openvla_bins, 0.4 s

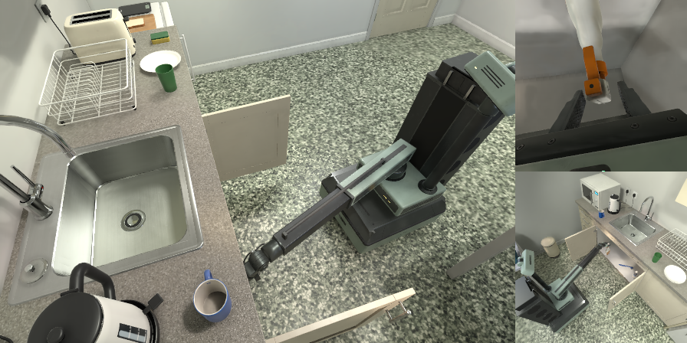R -166 533 1136, -66 71 22, 53 66 -54, 56. Camera 1473, -4 -61 -79

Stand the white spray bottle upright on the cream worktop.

128 128 128 128 128 127 0
